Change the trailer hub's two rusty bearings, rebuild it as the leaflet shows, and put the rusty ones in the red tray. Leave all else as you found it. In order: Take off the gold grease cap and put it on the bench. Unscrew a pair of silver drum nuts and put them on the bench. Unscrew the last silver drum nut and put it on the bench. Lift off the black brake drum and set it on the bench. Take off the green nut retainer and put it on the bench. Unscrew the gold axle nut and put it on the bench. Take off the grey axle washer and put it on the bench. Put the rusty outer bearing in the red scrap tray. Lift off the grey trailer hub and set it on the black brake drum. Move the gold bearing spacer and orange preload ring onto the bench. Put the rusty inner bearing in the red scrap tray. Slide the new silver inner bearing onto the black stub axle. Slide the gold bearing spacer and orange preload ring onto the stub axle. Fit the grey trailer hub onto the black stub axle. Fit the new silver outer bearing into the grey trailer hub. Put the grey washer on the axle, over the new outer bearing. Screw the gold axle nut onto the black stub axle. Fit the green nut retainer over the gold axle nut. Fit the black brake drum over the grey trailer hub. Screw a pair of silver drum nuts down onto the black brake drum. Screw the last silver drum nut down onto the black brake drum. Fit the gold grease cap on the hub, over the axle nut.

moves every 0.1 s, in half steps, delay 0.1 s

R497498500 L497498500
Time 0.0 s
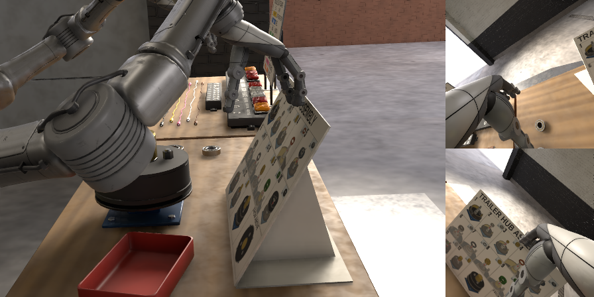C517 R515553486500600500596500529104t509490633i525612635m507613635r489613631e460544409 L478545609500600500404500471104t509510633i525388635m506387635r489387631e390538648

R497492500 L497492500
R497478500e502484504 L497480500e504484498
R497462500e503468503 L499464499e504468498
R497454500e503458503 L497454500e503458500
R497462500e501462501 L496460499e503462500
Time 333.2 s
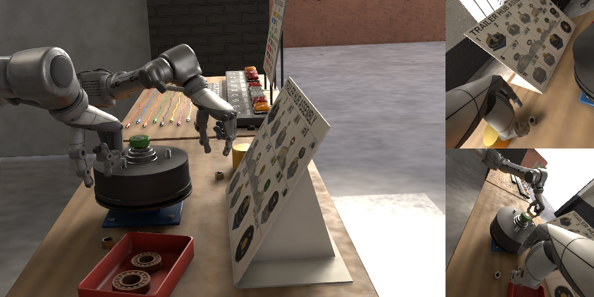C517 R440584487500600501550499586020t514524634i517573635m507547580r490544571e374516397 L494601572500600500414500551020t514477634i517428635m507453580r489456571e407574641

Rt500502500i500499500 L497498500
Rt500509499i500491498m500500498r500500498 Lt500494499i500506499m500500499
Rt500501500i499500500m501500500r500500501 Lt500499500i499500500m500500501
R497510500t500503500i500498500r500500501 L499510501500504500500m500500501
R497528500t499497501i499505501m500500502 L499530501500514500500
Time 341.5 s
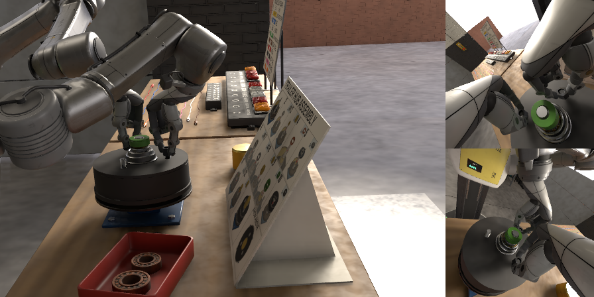C517 R468585527499600500435500576004t516536634i517566635m507548568r489546560e423553457 L447585540500600500454500411006t516466634i517436635m507451567r489454560e411507598

R497500497501618499500 L497498503499616499500t502481494e489534613
R499500499501620499500e468500403 L497500503499620499500t502481494
R497500500501620499500 L499500504497620500500t502481494
R497500500503618497500 L497500506499618501500t502482494e468546618
R499500499501618499500e489486476 L497500506497618500500t502481494
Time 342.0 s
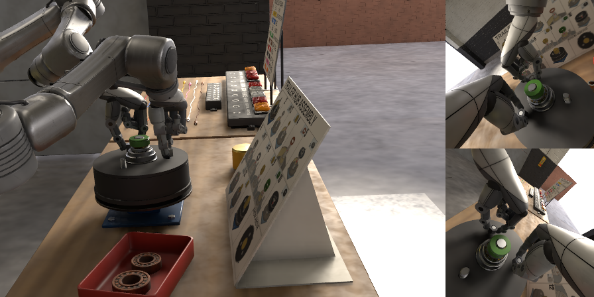C517 R468585527499600499527501596004t516537634i518567635m507548568r489546560e416553432 L447585540500600501401500489005t516466634i517436636m507451567r489454560e406514623

R499498499504594498500t502508498i501491498 L499500504499594499500t501491497i501509497
R499500499503552497500t500499500i500499500 L500498506497552497500t500501500i500501500
Ri500501500 L500498506497518500500i500501500
R499500499499504499500 Lt500501500i500500499
R497498500499476501500t500499500i500500499 L499500501499476501500t500501500i500500499
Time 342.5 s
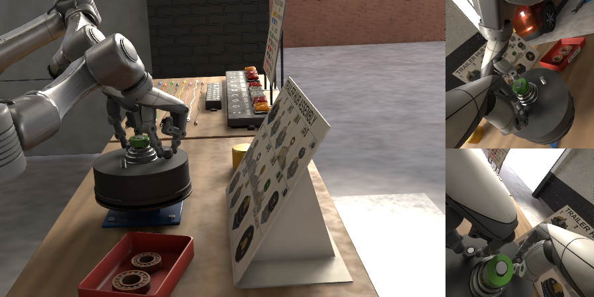C517 R468585527500600501579499561006t516536634i517568636m507548568r489546560e414551430 L447585540500600500414500551007t516466634i517434636m507451567r489454560e401519639

R497498500499432501500i500501500 L497498500500432500500t500502500e524484451
R500498500500398500500t499496500i500504500 L497498497500398500500t499505500i500496500m500500501r500500501
R501496499503384500500t499496500i500505500 L496496496501384499500i499494499m500500502r500502505
R500494500503380500500t499496500 L496496496501380499500i499493499m500501508r500503507e538460379
R499496504501380501500t500497500i500501500m500499503r500499503 L497496497503380500500t500501500i500497500m499501506r500503507
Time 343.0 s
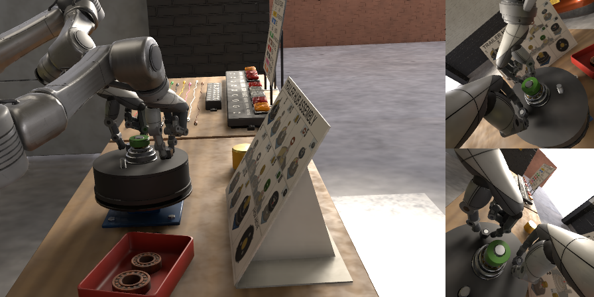C517 R468586527500600499531501595012t515532634i517572635m507548568r489546560e415552431 L447585541499600499400499492014t515471634i517430635m507451568r489454561e406515626

R497496506501380501500t501504500i499497500m500499512r500497511 L496496499503380500500t501496501i500504501m499501510r500501507
R497496506500380500500t501505500i499493500 L496498499504382501500i501510501e509460374
R496496504499404501500 L496498499504406501500t501495500i500505500e490444388
R494494503499448501500t500501500 L496494499504450498500t501494500i500505500e484454427
R494496503499482501500i500499500 L496494499503482500500t500495499i500505499
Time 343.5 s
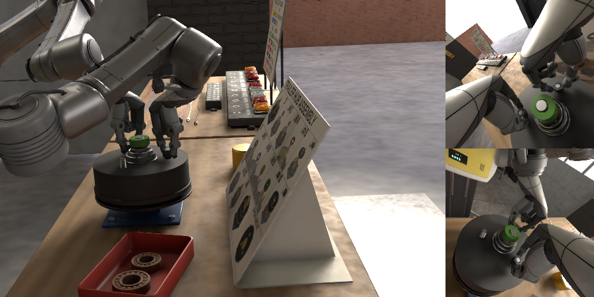C517 R468586528500600501437499578008t516533634i516569635m507547579r489543571e422553456 L447586540500600499452499412010t515469635i517432636m507453580r489457571e409504598

Rt501508498i501493498m500500499r500500499 Lt501489497i502513496m500500498r500500498
R499498501497524500500t501514496i502488496m500500496r500500497 L499498501500524500500t501484494i503519493m500500496r500500497
R497498500499568499500t501509498i501493498 L499498501500570500500t500491497i502513496r500500497e493502551
R496498499499604499500t501510497i501493498m500500497r500500497 L497496500500604500500t500492498i501509498m500500497r500500497e494520591
R494498497501618499500t501511497i501492498m500500497r500500497 L496496499499616499500t501489497i502509497m500500497r500500497
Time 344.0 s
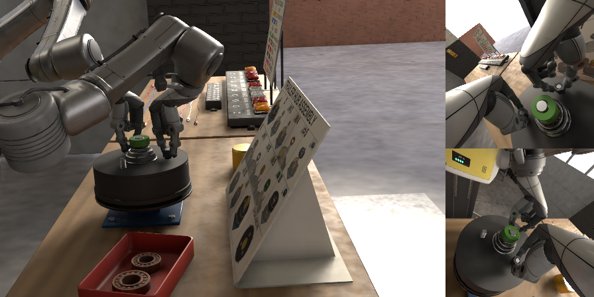C517 R469586528500600499447500585007t516534634i517566635m507547576r489544569e422553452 L447585540500600500441500419007t516467634i517435635m507453577r489457569e407501598

R496498499503620500500t501513496i502490497m500500497r500500497 L497498500499618499500t501488497i502512496m500500497r500500497
R494498500504618498500t501515495i502488496m500500497r500501497 L497498500499618499500t501486496i503515495m500500497r500499497
R493498502504618498500t501517495i502486496m500500497r500501497 L496498499497620500500t501485495i503516494m500500497r500499497e471546618
R492498503503618497500t501518494i502485495m500500497r500501497 L494498500497620500500t501483495i503518494m500500497r500499497
R493496504503594497500t500509498i501492498m500500499r500500499 L496496502497594500500t500492498i501509497m500500499r500500499
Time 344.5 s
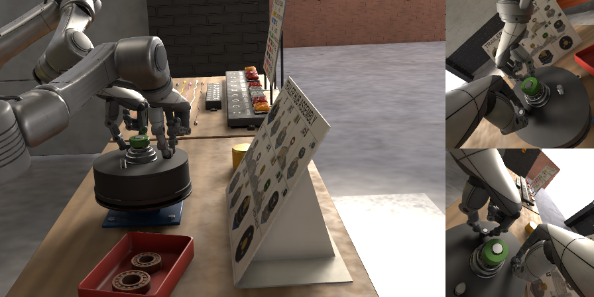C517 R469586527499600499547501589006t516534634i517565635m507548572r489544564e414550430 L447585540500600501400500509006t516465634i517434636m507452573r489456564e403510627

R493496504503550497500t500499500i501500500m500500502r500499502 L497496503496550499500t500501500i499500500m500500502r500501502
R494498503501516499500i500501500 L499496501497516500500t499502500i499499500
R494498503500504500500t500499500 L497498500497504500500t500502500
R496498502500476500500i500500499 L499498501499476501500t500502500i500499500
R497498500500432500500t500499500i500500499 L499500501499432501500e521482451
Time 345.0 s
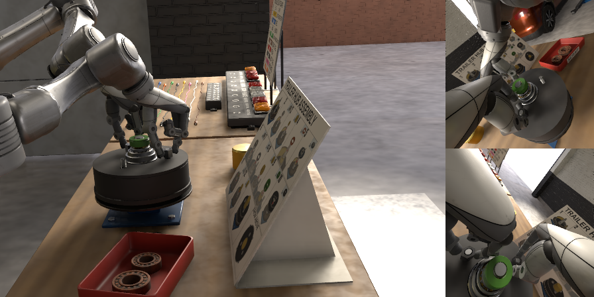C517 R468585527500600500580500560009t516532634i517568635m507548573r489544565e414548430 L446585540501600500414500551009t516467634i517432636m507452573r489457565e399515637

R500498497500396500500t499497500i500503500 L498498496500396500500t499505500i500496499
R501496496500384500500t500497499i500503500 L497498494500382500500t499503500m500500502r500500503
R500496500501380501500m500500502r500500502 L498498496501380499500m500501504r500500505e535460376
R499496501501380501500t500499500i500502500r500500504 L500498500503380500500r500500505
R497496503501380501500t500504501i499499501m499499507r500500506 L497498500503380500500t501496500i500503500m500500505r500500504
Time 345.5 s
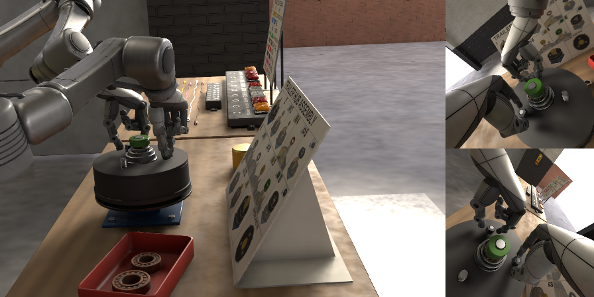C517 R468586527500600499510501599014t515529634i517570635m507548574r489544565e416551434 L446585540500600498404499472015t515471634i517428635m507453576r489457567e405508619

R497498503501380501500 L496498499504380501500t501495500i500507500e520486381
R496498504500404503500t501505500i500497500 L496498499504406501500i500506500
R494496503499448501500t501505500i501494500 L496496499503448500500t500499500
R496496502497482500500t500503499i500496499m500501500 L496496502503482500500i499500500
Rt501508498i501492498m500500498r500500498 L497498500503496500500t501492498i501506498m500500498r500500499e497492483
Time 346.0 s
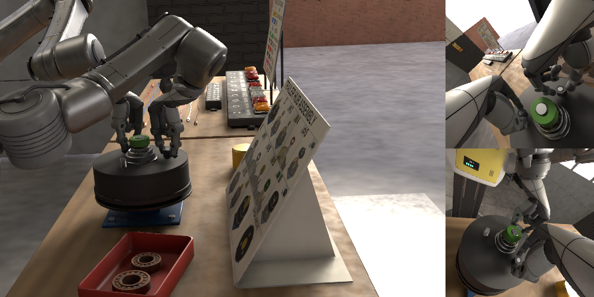C517 R468586528499600501432499573007t516534634i517569635m507547580r489544571e423552458 L447585540500600499457499410009t515468634i517433635m507453580r489457571e409503596

R497498500497524500500t501515495i502487495m500500496r500500497 L497498500503524500500t501485496i502513496m500500496r500500497e493490504
R499498499499568499500t502519493i503484494 L499498499500568500500t502482494i503517494
R499498499500604500500t501518494m500500497r500500497e474502385 L497498500500602500500t501483495m500500497r500500497
R496496499501618499500t501517494i502484494m500500497r500500497 L496498502499616499500t501483495m500500497r500500497
R496496499501618499500t501517494m500500497r500500497 L496498502499618499500t501483495m500500497r500500497e480530619
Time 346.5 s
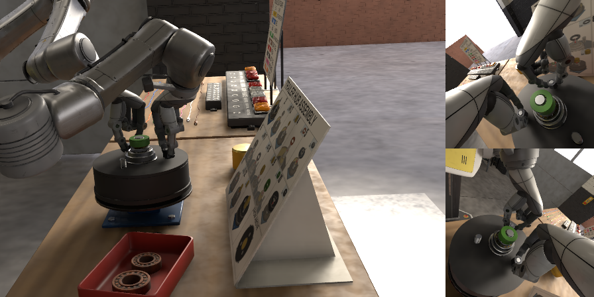C517 R468586528500600499465501594004t516536634i518566635m507547577r489544568e420552446 L447585540500600501427500432005t516466634i517435634m507452577r489457568e407502603

R496498502503616497500t501517494m500500497r500501497 L497498503497618500500t501483495m500500497r500500497
R496496502504614498500t501517495m500500497r500501497 L497498503497616500500t501484495m500500497r500499497
R496496502504612498500t501517494m500500497r500501497 L497498503497614500500t501484495i502516495m500500497r500499497e467544607
R496496502503596497500t501511497i502490497m500500499r500500499 L499498504497596500500t500490497i501510497m500500499r500500499
R496496502503556497500t500502500i500498500m500500501r500499501 L499498504497556500500t500498500i500502500m500500501r500501501
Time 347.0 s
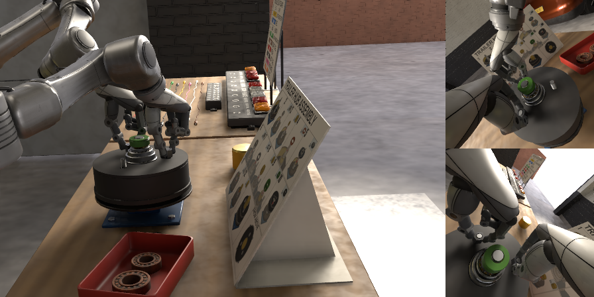C517 R468586527499600499561501579004t516536634i517565634m507547572r489545563e413545429 L446585540500600501404499527005t516465634i517435635m507452572r489456563e401511631

R497496503501522499500t500499500i500501500m500500502r500499502 L499498501497522500500t500501500i500500499m500500502r500501502
Lt500501500i500500499
Rt500500499i500501499 Lt500501500i500499500
Rt500500499i500501500 Lt500501500i500499500
Rt500498499i500503500 L499498501t499503500i500497500
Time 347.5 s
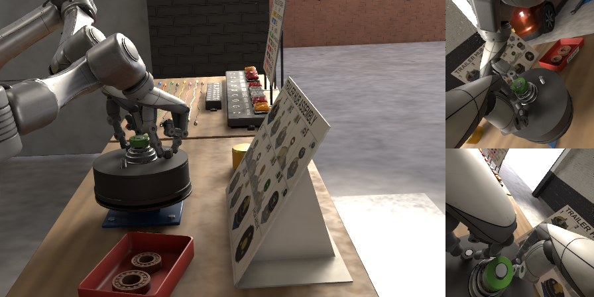C517 R468586528500600500580500561008t516533634i517567635m507547573r489544564e414544430 L446585540500600500414500551008t516467634i517433635m507452573r489457565e398513637

R499498499t500498499
Rt500498500i500501500
R499498499500494500500t500498500i500501500m500500502r500500502 L497498500500494500500t500502500m500500502r500500503
R497498500500460500500t499498501i499502501r500500504 L497498500500460500500i500498501r500500505
R499500499500420500500m500501504r500500505 L497498497500418500500m500500502r500500505e527478440
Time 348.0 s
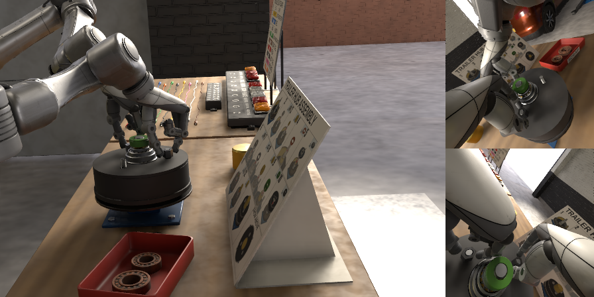C517 R468585528500600500579500562011t515531633i517570635m507547574r489544565e414544430 L446585540500600500413500550012t515470634i517430635m507452574r489457565e398513637

R498498496500394500500m500500502r500500504 L498498496501394499500t500501500m499500502
R498498496500388500500t500499500m500500502r500500503 L498500496501388499500m499500502r500500502e535460387
R499496501501386501500i500501500m500500502 L497498497503386500500m500500502
R497496503501384501500t500501500i500498500m500500503 L497498500503384500500t500499500i499501500m500500504
R497498503501380501500t500504500i500495500 L497498500503382500500t501496500i500505500e521478376
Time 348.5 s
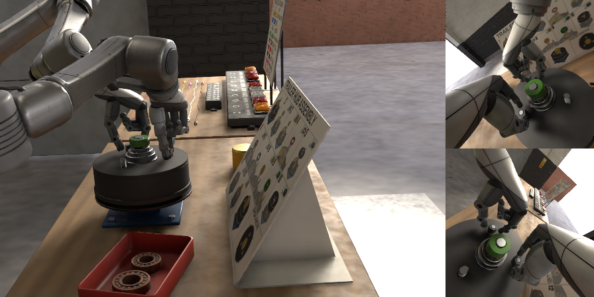C517 R468586527500600499506501600015t515529634i516572636m507547577r489544571e416548435 L447585540500600498406499467015t515471634i517428636m507453577r489457571e405505616

R497498503500382503500i500494500 L497498500503384500500i500506500
R494498503499412501500t501504500i501494500 L496496499506414500500t500496500i500506499m500500501
R494498503499456501500t500504500i500498499 L496496499504458501500t500498499i500503499
L496498499503486500500t501491498i501508497m500500498r500499498
Rt500501500i501494499 L497498500501498499500t501485495i502514495m500500496r500500497
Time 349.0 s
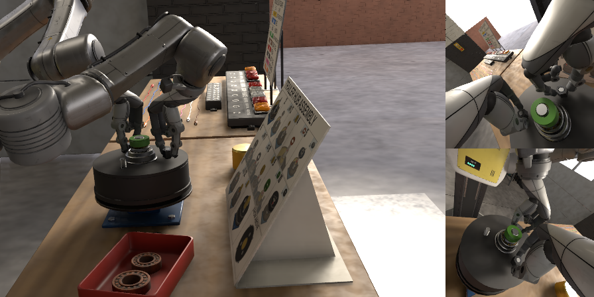C517 R468586528500600501432499573008t516533634i517568636m507547580r489544571e423550458 L446585540500600500458500409009t515469634i517433635m507453580r489457571e408502595

R497498500497532500500t500508498i502487497m500500498r500500498 L499498499500532500500t501483495i503516494r500500497
R497498500499578499500t501515495i503481494m500500496r500500497e486506415 L500498500500578500500t501483495i503516495m500500497r500500497
R497498497499608499500t502518494i503480493 L497498500500608500500t501484495m500500497r500500497e488512594
R496498496501618499500t502519494m500500497r500500497 L497496500500618500500t501484495i502515495m500500497r500500497
R494498497503618500500t501519494m500500497r500500497 L497498500499618499500t501484495m500500497r500499497
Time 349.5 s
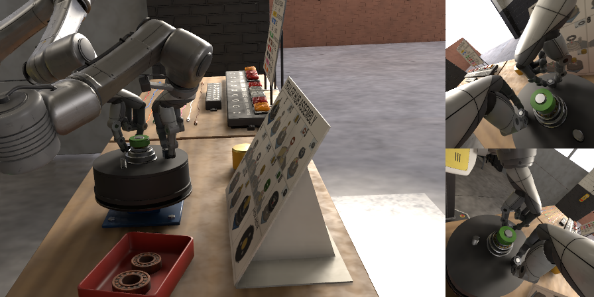C517 R469586528500600499469501595006t516534634i517565635m507547577r489544568e420550445 L447586540500600500424500435006t516466634i518436635m507452576r489456567e407503605

R493498499504616498500t501518494m500500497r500500497 L496498502497616500500t501484495m500500497r500499497e476542621
R492498500504614498500t501518494m500500497r500501497 L496498502497614500500t501483495m500500497r500499497
R492498500504612498500t501518494m500500497r500501497 L496498502497614500500t501484495m500500497r500499497
R493496502503588497500t501509497i502490497m500500499r500500499 L496498502497590500500t500492498i501508498m500500499r500500499e472530573
R493496504501548499500t500499500i500499500m500500502r500499502 L497498503497548500500t500501500i500501500m500500502r500500502
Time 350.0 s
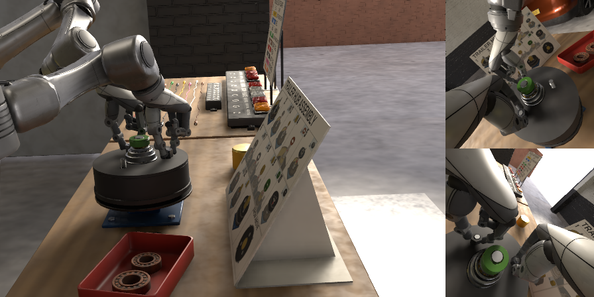C517 R469586527499600500565501576005t516535634i517565635m507548572r489545564e413542429 L447586540500600501405499531006t516466634i517435635m507452571r489455562e401512632

Ri500501500m500500502 L497498503497516500500i500500499
R494498503500504500500 Lt500501500i500500499
R496498502500478500500t500499500i500500499 L499498501499478501500t500501500
R497498500500434500500 L497498500500434500500t500502500i500501500
R500498497500402500500t499496500i500504500 L497498497500400500500t499503500i500498500e533472421
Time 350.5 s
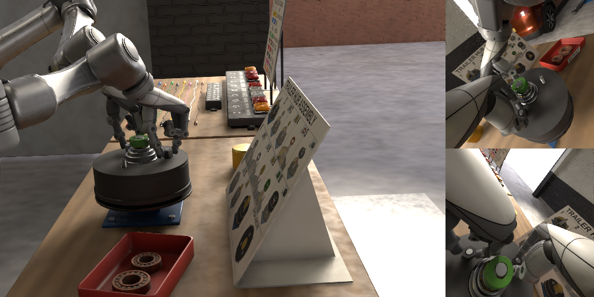C517 R468586528500600500576500565009t516532634i516568636m507548574r489544566e413542429 L446585540500600500412500547009t516467634i517433635m507452573r489455564e399513636

R500498497500390500500t499495500i499506500m500500502r500500503 L498498496501388499500t500502500
R499498499501386501500t500497500i500506500m500499504r500500504 L499498499503386500500e532460382
R499498501501382501500i500502500r500500504 L499498499503384500500i500499500
R497498503501380501500t501505500i500496500m499500504r500500503 L497498500503382500500t500498501i499501501m500501507r500501507e524472373
R497498503500380503500t501506500m499500503 L496498499503380500500t501496501i500503501
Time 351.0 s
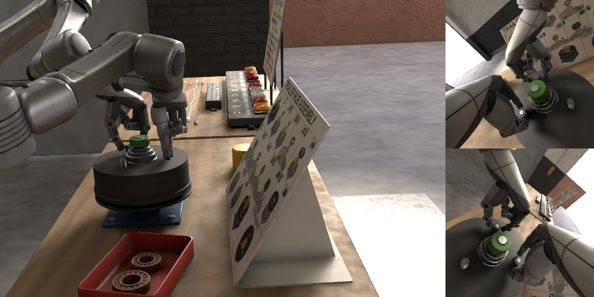C517 R468586527501600500493500600016t515528634i516573635m507547577r489543569e417548437 L447585540500600499410499456012t515470634i517431635m507452573r489455564e406505613

R494498503499398501500i500495500 L496498499503396500500i500504500
R494498503499440501500t501505500i501495500 L496498499503440500500t501495500i501505500
Ri501495500 L497498500504478501500t501495499i501505499
R497498500497494500500t500503499i500496499 L497498500503496500500t501488496i502511496m500500497r500500498
R497500500497514500500t501509497i501490497m500500498r500500498 L497498500503514500500t502481493i503517493r500500497
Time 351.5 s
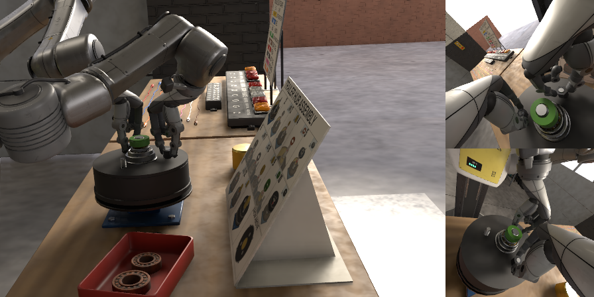C517 R468586528500600501432499573006t516534634i517567636m507547580r489543571e422549458 L447585540500600500458500409008t515468635i517434636m507453580r489456571e409503595

R497498500497558500500t501516495i502484494m500500496r500500497e487500435 L497498500500558500500t502482494i503517493m500500496r500500497
R497498497500600500500t502518494i503483494 L497498500500598500500t501482494m500500497r500500497
R497498497501616499500t502518494i503483494m500500497r500500497e467486381 L496496502499616499500t502482494m500500497r500500497e484518607
R496498499503618500500t501517494m500500497r500500497 L496498502499618499500t502482494m500500497r500500497
R496496499503614500500t501517495m500500497r500500497 L497496503497614500500t502483494m500500497r500499497
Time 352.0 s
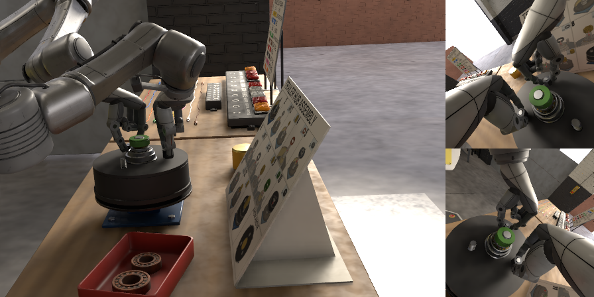C517 R468586528500600499481501598004t516536634i517566635m507547576r489543568e419548441 L447586540500600501416500445005t516466634i518436635m507453575r489456566e407504608

R496498502504610498500t501517495m500500497r500501497 L497496503497610500500t502483495i502517494m500500497r500499497e472540614
R496498502503608497500t501517495m500500497r500501497 L497498503497610500500t502483495m500500497r500499497
R494498500503602497500t501514495i501486495 L497496503499604499500t501486496i501514495
R496498502503570497500t500505498i500495498m500500501r500499500 L499496504499572499500t500495499i500506499m500500501r500500501
R496498502501532499500t500500499i500501500r500499502 L499498501497532500500t500501500i501500500
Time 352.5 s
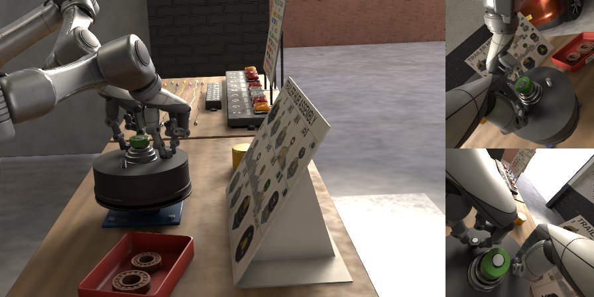C517 R468586527499600500570501572004t516536634i517565635m507547572r489544563e412538429 L446586540500600501407500538005t516465634i518435635m507453570r489455562e400513634

Rt500499500 L499498501497508500500
R497496503500498500500i501501500 L499498501497498500500t500502499i501500499
R497498503500464500500i500501500 L497498500499464501500i500500499e509490476
R497498500500424500500t500498500i500503500 L497498500500422500500t500503500i500498500
R498498496500400500500t499496500i499505500m500500502r500500502 L497498497501398499500i500497500
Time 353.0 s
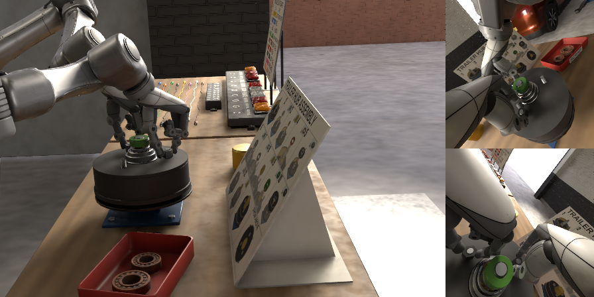C517 R468586528500600500573500568008t516533634i518567635m507547574r489543565e412538429 L446586541500600499410500543008t516467633i518432635m507453572r489455564e399514636

R501496496501392499500t499495500r500500504 L498498496501392499500e536464396
R500498500501388501500m500500502r500500505 L499498499503390500500t500501500
R499498501501384501500t500499500m500500502 L499498499503384500500t500502500i499499500m500500504r500501504e528464375
R497498503501382501500t501505500i499497500m500500505r500500503 L497498500503382500500t500498500i498502500m499500508r500502508
R496498502499380501500i500496500 L496498499503380500500t500497500i498503500
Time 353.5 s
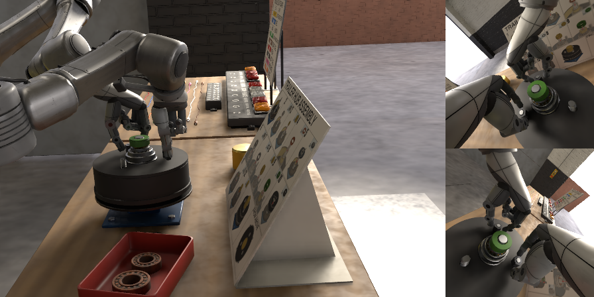C517 R468586527500600500489500599015t515528634i517572635m507547576r489543570e417546438 L447586540500600499412499452012t515469634i518429635m507453573r489455564e407505612

R494498503499406501500t501505500i500496500 L496496499503406500500r500500504e513494411
R494498503499450501500t500504500i500495500 L496496499504450501500t500502500i500504500
Rt500501500i500499500 Lt500501500
Rt501507498i501493498m500500498r500500498 Lt500495499i501505499r500500499
R497498500t501513496i502488496m500500496r500500497 Lt501487497i502511496m500500497r500500497
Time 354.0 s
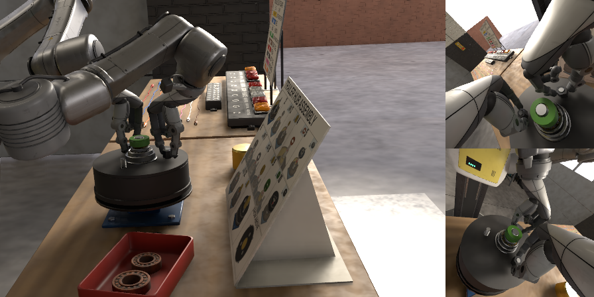C517 R468586528500600501432499573009t516533635i516568636m507547580r489543572e422548457 L446585540500600500458500409011t515470634i516433636m507453580r489456571e409503595

Rt501513496 Lt502481495i503517494
R497498500500524500500t500507498i501494498m500500497r500500497 L499498501500526500500t500491498i501508497m500500496r500500497
R497498500500568500500t500507498m500500497r500500497e487496427 L499498501499568499500t500494499i500505499m500500497r500500497
R497498497500604500500t501508498i501494498m500500497r500500497 L497498500499602499500t500494499m500500497r500500497e490514589
R496496499500616500500t501510497i501492498m500500497r500501497 L497498500499616499500t500492498i501507498m500500497r500500497
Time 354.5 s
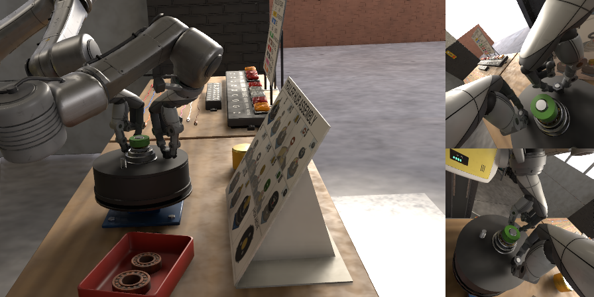C517 R468586528500600500448500586007t516534634i517566635m507547576r489543567e421548451 L447586540500600500440500420007t516467634i517435635m507453576r489456567e408503600

R496496499501616499500t501512497i501490497m500500497r500501497 L497500500500616500500t501490497i502509497m500500497r500499497
R497498500503612497500t501512496i502488496m500500497r500501497 L497500503499612499500t501488497i502512496m500500497r500499497e477538614
R497498500504608498500t501515495i502486495m500500497r500501497 L497498503497610500500t501486495i502514495m500500497r500499497
R494498500504606498500t501516495i502486495m500500497 L496498502497608500500t501484495i502515495m500500497
R496498502503598497500t501511497i501490497 L497500503497598500500t501489497i502511497
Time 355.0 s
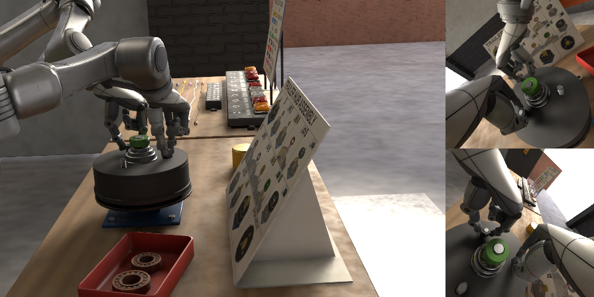C517 R468586527499600499544502590005t516535633i518566635m507548571r489545563e413537430 L446586540500600501400500506006t516465634i517434635m507452572r489455562e403510626

R496496502503562497500t500503499i500497499m500500501r500500501 L497498503496562499500t500497499i501503499m500500501r500500501e480520547
R497496503501526499500t500499500i500501500m500500502 L499498501497526500500t500501500i501500500m500500502
R497498500r500499501 Lt500502500i500500499
R497498500499492499500t500499500i501501500 L499498501500494500500i499500500
R497498500500456500500i500501500 L497498500499458499500t500501500i500499500
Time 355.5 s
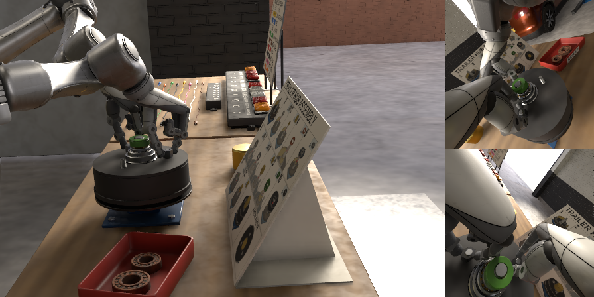C517 R468586528500600500580500561007t516534634i517567635m507548571r489545563e412533430 L446586540500600500414500551008t516467634i518433635m507452572r489455563e399514637

R497498500500420500500t499498500i500502500 L497498500500420500500t500503500i500497500
R500498497501402499500t500498500i500502500e513542507 L498500496500400500500e535470414
R500498497503398500500e528568529 L497498494501396499500
R499498499501394501500 L497498497501394499500i499498500m500501503r500501504
R499498501500388503500t500499500m500500503r500500503 L499498499503388500500t500501500m500502504r500501506e527468379
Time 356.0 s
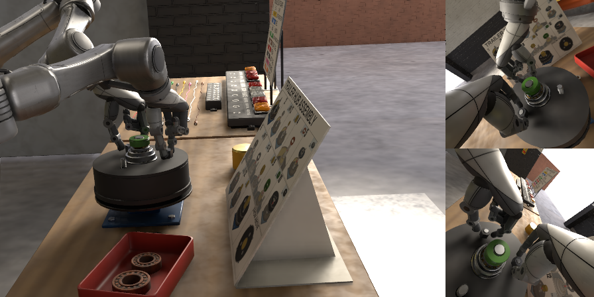C517 R468586528501600500528500596011t515531634i517570635m507548571r489544563e414541431 L446586540500600499401500489013t515470634i517430635m507452572r489455563e404509623

R496496504499382501500t501503501i499499501m499499509r500499509 L497496500503382500500t500498501i499502501m500500508r500501508
R496498504499380501500t501504501i499498501 L496496499503380500500t501497501
R494498503500404503500i499497500 L496496499503406500500i500505500
R494498503499448501500t500502500i500496500 L496498499504450501500t501495500i501506500
R496498502497482500500t501508498i501492498m500501499r500500499 Lt500498499i500504499
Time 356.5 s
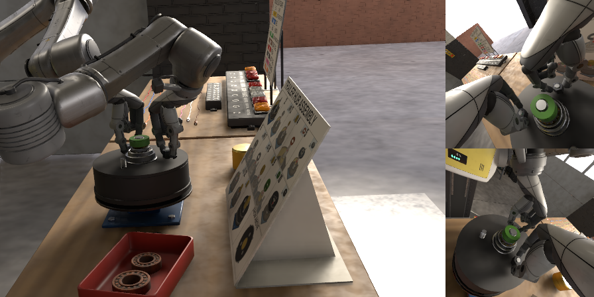C517 R468586528500600501437499578008t516533635i517569636m506546580r489543571e422549455 L447586540501600499452499412010t515468635i516431636m507453580r489457571e409504598

R496498499497496500500t501515495i502486495m500500497r500500497 L496496499503496500500t501492498i501508498m500500498r500500499
R497498500499524501500t501517494i502485494m500500496 L497498500500522500500t501487496i502514495m500500496r500500497
R497498500500568500500t501515496i502487496r500500497e487500424 L499498501500568500500t501487496e494502550
R496498499499604499500t501513496i501490497m500500497r500500497 L497498500500604500500t501487496m500500497r500500497
R496496499501618499500t501514496i502488496m500500497r500500497 L494498500500618500500t501485495i502513495m500500497r500500497
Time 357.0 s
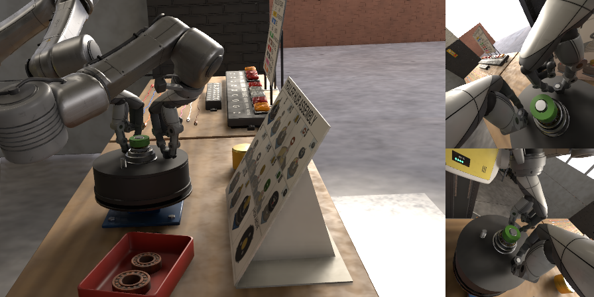C517 R468586528500600500447500585005t516535634i517566635m507547576r489543568e421549451 L447586540500600500441500419006t516466634i517435635m507452577r489456569e409504599

R497498500503618500500t501515495i502485495m500500497r500501497e462468403 L496498502499616499500t501484495i503516494m500500497r500500497e480532617
R496498502504612498500t502517495i503483495m500500497r500501497 L497498503497612500500t501484495i503517494m500500497r500500497
R496496502503608497500t502519494i503482494m500500497r500501497 L497496503497610500500t501484495m500500497r500499497
R496498502503608497500t502519494m500500497r500501497 L497498503497610500500t501484495m500500497r500499497e467540604
R496498502504600498500t501514496i502488496 L497498503497600500500t501489497i502512496
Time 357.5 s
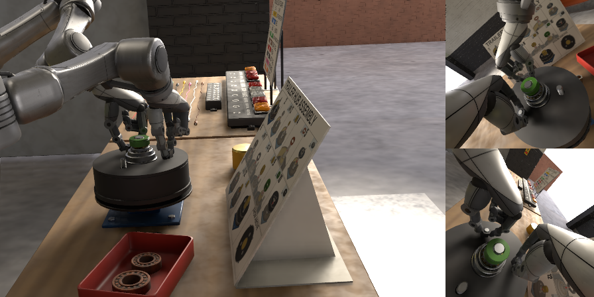C517 R468586528500600499543501590005t516535634i517566635m507547572r489544564e413539430 L446586540499600501400499505005t516465634i517435635m507452573r489456564e404511626

R494496503504562498500t500504499i500497499m500500501r500500501 L497496503497564500500t500497499i500503499m500500501r500501501
R496498502501526499500t500499500i500501500m500500502r500499502 Lt500501500i500500499m500500502r500501502
L497498500497506500500i500499500
R496498502500492500500t500499500i500501500 L497498500499492499500t500501500
R497498503500454500500i500501500 L499498501499456499500t500501500
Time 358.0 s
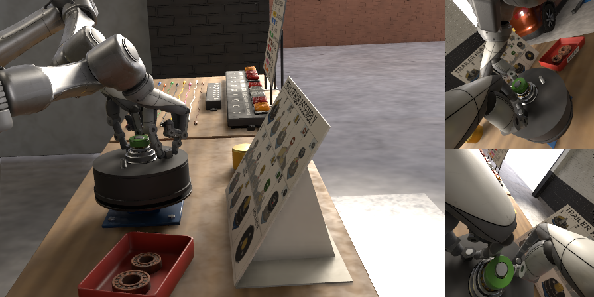C517 R468586528500600501580500561008t516533635i517568635m507547572r489544564e412535430 L446586540500600500414500551007t516466634i517433635m507452573r489456564e399515637

R499498499500418500500t500497500i500503500 L499498499500416500500t500504500i500498500e528478438
R500496497500398500500t499495499i499504500m500500502r500500503e512538508 L498500496500396500500i500497499
R500496497501392499500r500499505e526566530 L498500496503392500500
R500498500501388501500t500498500m500500502r500499506 L499498499503390500500m500500501r500500501
R499500501500384503500t500501500i500499500m500500506r500500505 L497498500503384500500t500500501i499498501m499501507r500500507e525468378
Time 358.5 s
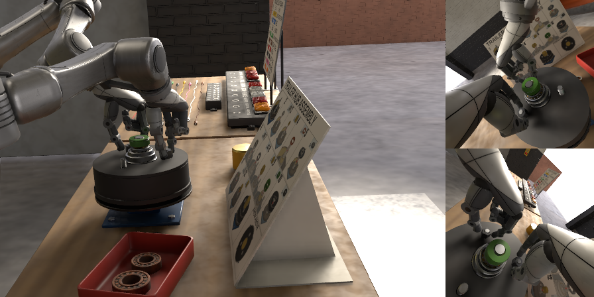C517 R468586528501600499525500597014t515529634i516571635m507547574r489544566e414542431 L446586540500600499401500486012t515470634i517429635m507452573r489456565e405509622

R497498503500382503500t501505500i501495500m500500506 L497498500503382500500t500497501i499502501
R494498503500382500500t501505500 L496496499503382500500t501496501i500506501
R494498503499412501500i500495500 L496496499503414500500t501495500i500505500e511490416
R494498503499456501500t501503500i500496500 L496498499503458500500t500499500i500506500e499486449
Rt500503499i500496499 L497498500503488500500t501493498i501506498r500500499
